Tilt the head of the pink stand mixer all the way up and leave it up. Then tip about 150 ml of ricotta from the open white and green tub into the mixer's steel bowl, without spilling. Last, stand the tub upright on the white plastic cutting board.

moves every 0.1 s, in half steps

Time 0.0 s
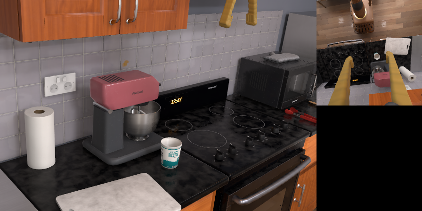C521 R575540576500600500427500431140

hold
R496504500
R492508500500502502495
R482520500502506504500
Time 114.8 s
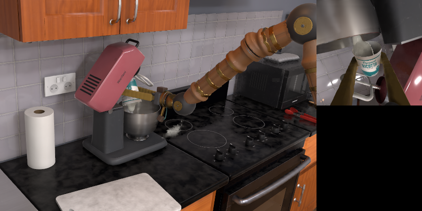C521 R471630641421508561439485422087

hold
hold
hold
hold
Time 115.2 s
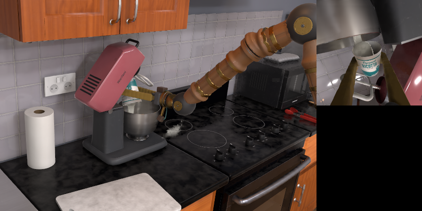C521 R471630641421508561439485422087

R540548500
R566576499
R498498500
R428416501
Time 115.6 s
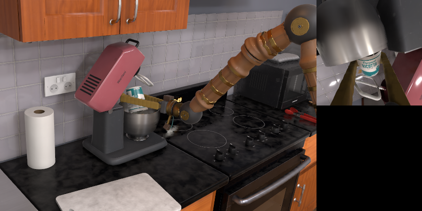C521 R476636641420507560440485422087

R488484500
R570578497
R516516500
R432422503
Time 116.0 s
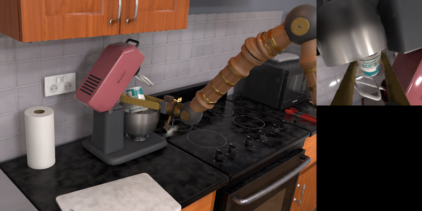C521 R476637641420506560440485422087

R484480500
R568576497
R516514500
R432420503
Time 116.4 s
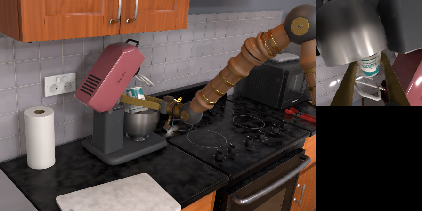C521 R476637641420506560440485422087

R484480500
R568576497
R516516500
R432422503
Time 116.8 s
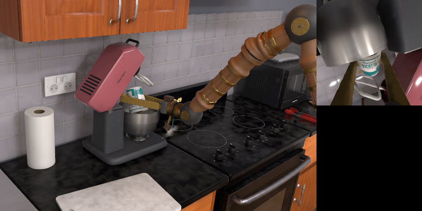C521 R476637641420506560440485422087

R484480500
R568574497
R516514500
R432420503
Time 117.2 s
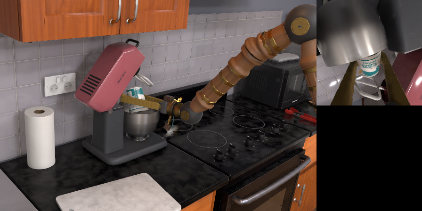C521 R476637641420506560440485422087

R484480500
R568576497
R514516500
R432420503
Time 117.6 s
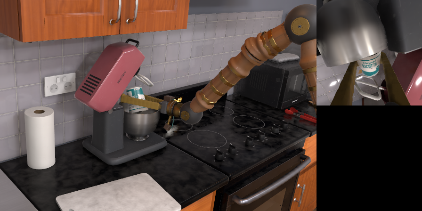C521 R476637641420506560440485422087

R484480500
R568576497
R514514500
R432420501
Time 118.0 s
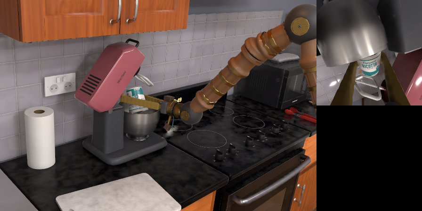C521 R476637641420506560440485422087

R484480500
R568576497
R514514500
R432420503
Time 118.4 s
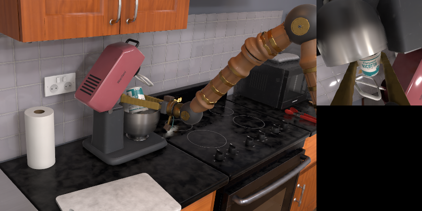C521 R479639641420508560439484422087

R484480500
R568576497
R514514500
R432420503
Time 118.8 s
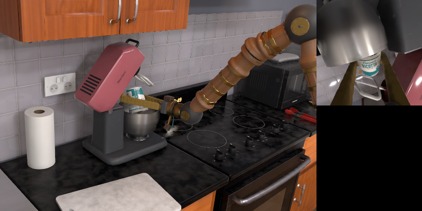C521 R476637641420506560440485422087

R484480500
R568576497
R514514500
R432420503
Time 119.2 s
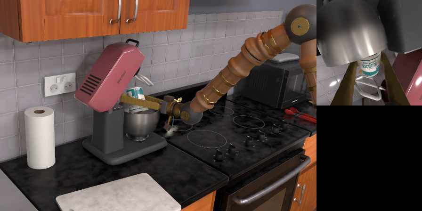C521 R476637641420506560440485422087

R484480500
R568576497
R514514500
R432420503
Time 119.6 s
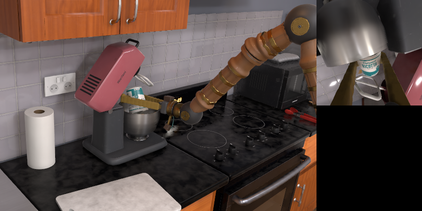C521 R476637641420506560440485422087

R484480500
R568574497
R514514500
R432420501
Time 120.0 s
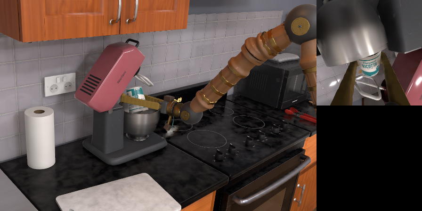C521 R476637641420506560440484422087

R484480500
R568576497
R514514500
R430420503
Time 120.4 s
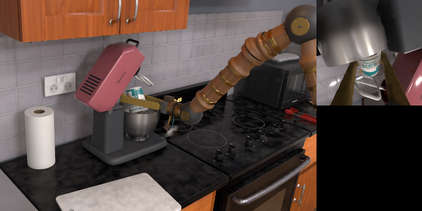C521 R479639641420508560439484422087

R484480500
R568574497
R516514500
R432420503
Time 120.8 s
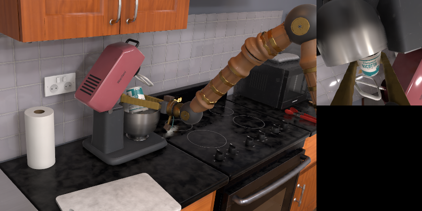C521 R476637641420506560440484422087

R482478500
R566576497
R532534500
R454446502
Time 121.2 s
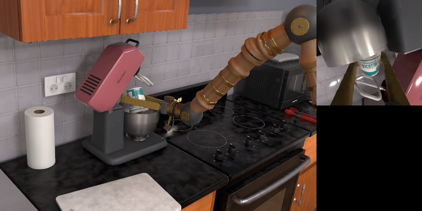C521 R478638641420507560440485422087

R446436501
R480474498
hold
hold
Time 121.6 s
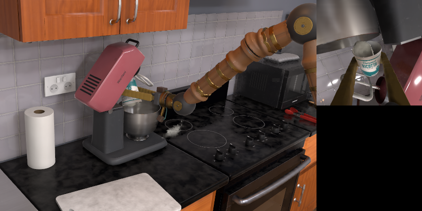C521 R471630641421508561439485422087

hold
hold
hold
hold
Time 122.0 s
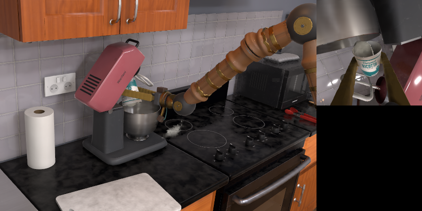C521 R471630641421508561439485422087

hold
hold
hold
R502498500502502500500
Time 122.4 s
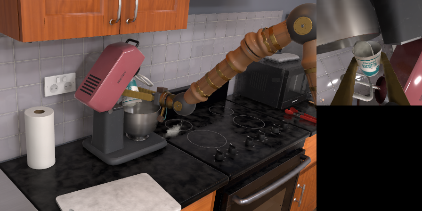C521 R471630641421508561439485422087

R504502500506504498500
R508508500512504494500
R510512502516506492500
R514518502514506494500
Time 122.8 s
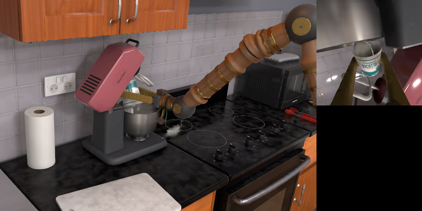C521 R472632641423506563436493423087

R536544496508504496500
R546556492
R484480504
R426408513
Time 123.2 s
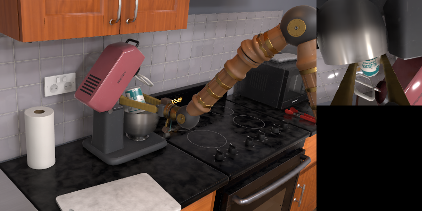C521 R476636641424504565435497424087

R488480500
R566578487
R514516498
R436418513
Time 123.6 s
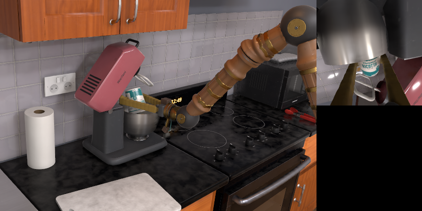C521 R476637641424503564435497424087

R486478502
R564576485
R512516496
R434418513
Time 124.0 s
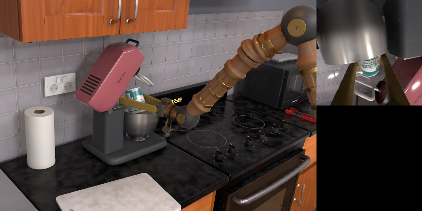C521 R476637641424503564435497424087

R486478502
R566576487
R514516496
R434420513
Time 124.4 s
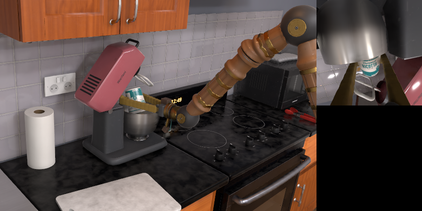C521 R476637641424503564435497424087

R486480502
R566576487
R514516496
R434418513
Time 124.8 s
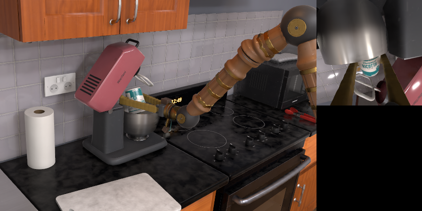C521 R476637641424503564435497424087

R484478502
R566576487
R514516498
R436420513
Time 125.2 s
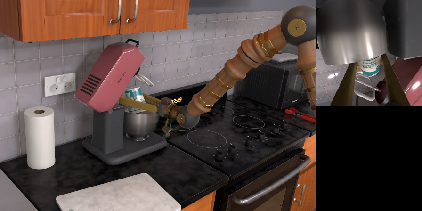C521 R476637641424503564436497424087

R486478502
R566576487
R514516496
R434420513
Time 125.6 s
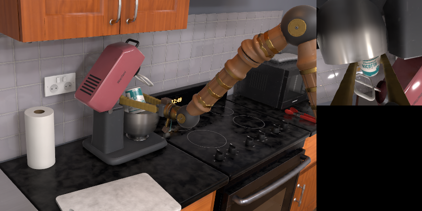C521 R478639641424505565435497424087

R484480502
R566576487
R516516496
R436420513
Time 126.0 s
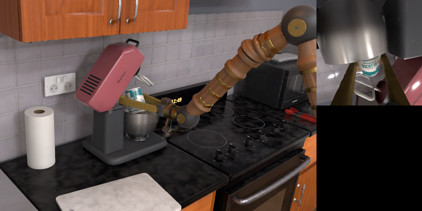C521 R478639640424505565435497424087

R484480502
R564576487
R514516498
R436420513
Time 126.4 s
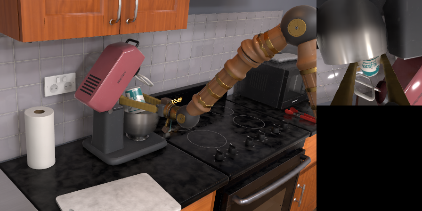C521 R476637641424503564435497424087

R486478502
R566576487
R514518498
R436420513
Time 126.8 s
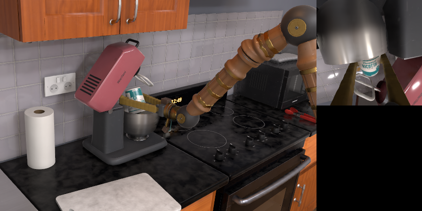C521 R476637641424503564436497424087

R486478502
R566576487
R514518498
R434420513
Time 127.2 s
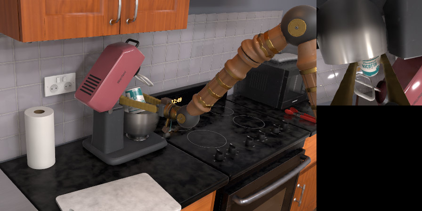C521 R476637641424503564436497424087

R486478502
R566576487
R514518498
R436420513
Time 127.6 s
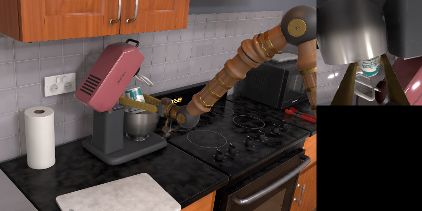C521 R478639640424505565435497424087

R486478502
R566576487
R514518498
R434420513
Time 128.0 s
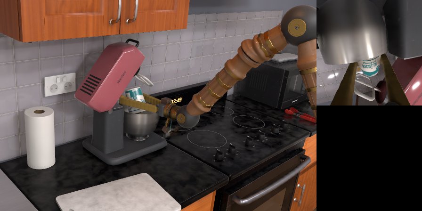C521 R476637641424503564436497424087

R484476502
R566576487
R532538494
R458446508
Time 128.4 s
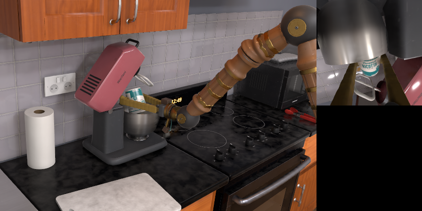C521 R478640640424505565435497424087

R450436509
R482474502
hold
hold
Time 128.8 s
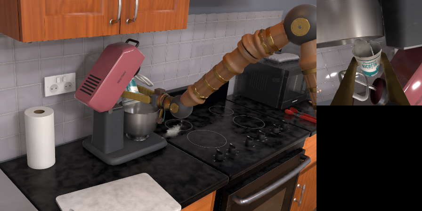C521 R471630642424505565435497424087

R500498500
R500498500
hold
hold
